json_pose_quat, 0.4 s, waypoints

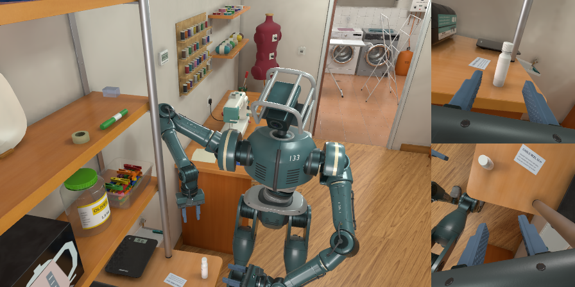R 275 -321 240, 7 4 -100, 54 -84 0, 45. L 368 -137 68, -10 -99 -4, -100 10 1, 60. Camera 1233 44 1151, -85 -23 -48, -26 96 0
{"right": {"position": [0.275, -0.321, 0.240], "rotation": [0.012, -0.960, -0.278, -0.038], "gripper": 0.045}, "left": {"position": [0.368, -0.137, 0.068], "rotation": [0.514, 0.488, -0.533, 0.463], "gripper": 0.060}}

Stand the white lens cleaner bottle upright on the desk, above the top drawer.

{"right": {"rotation": [0.012, -0.960, -0.278, -0.039]}, "left": {"position": [0.367, -0.132, 0.070], "rotation": [0.516, 0.486, -0.533, 0.462]}}
